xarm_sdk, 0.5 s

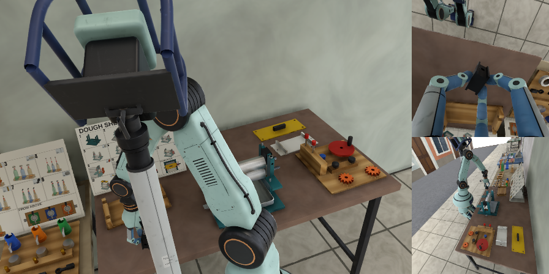R 240 270 94, 0 0 -100, 29 96 0, 23, tips 0 -24 146, 12 12 143, -12 12 143. Base. Camera -534 196 978, 80 -19 -57, -29 -95 -10
arm.set_servo_cartesian([239.6, 269.7, 94.3, -180.0, -0.1, 163.3])
arm.set_gripper_position(135)
arm.move_thumb(0.0, -24.3, 146.3)
arm.move_index(12.3, 11.6, 143.1)
arm.move_middle(-11.8, 11.8, 143.4)
base.move(0.0, 0.0, 0.0)

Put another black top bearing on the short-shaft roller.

arm.set_servo_cartesian([277.8, 189.0, 166.6, -178.8, -0.2, 167.7])
arm.set_gripper_position(47)
arm.move_thumb(0.0, -9.8, 140.1)
arm.move_index(7.3, 3.6, 140.1)
arm.move_middle(-6.7, 2.8, 139.4)
